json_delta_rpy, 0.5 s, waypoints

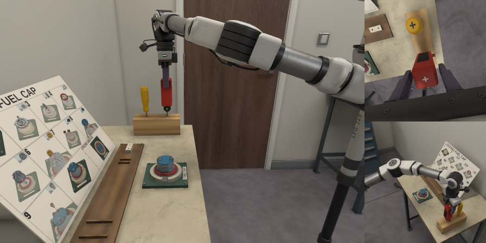R 799 -285 209, 0 1 -100, 9 -100 -1, 56. Camera 681 565 385, 6 -93 -37, -100 -6 -1

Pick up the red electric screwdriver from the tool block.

{"arm": {"position": {"x": 0.0, "y": -0.5, "z": -31.4}, "rotation": {"roll": -0.1, "pitch": 0.0, "yaw": 0.0}}}
